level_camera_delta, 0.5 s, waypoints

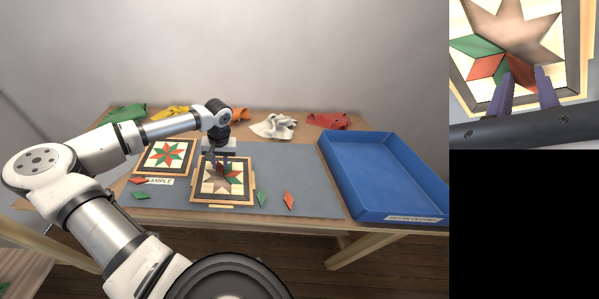R -18 494 413, 0 100 0, -100 0 6, 29. Base. Camera 545, 0 71 71, 100 0 0

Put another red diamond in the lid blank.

R501509503500500501497 B500500500
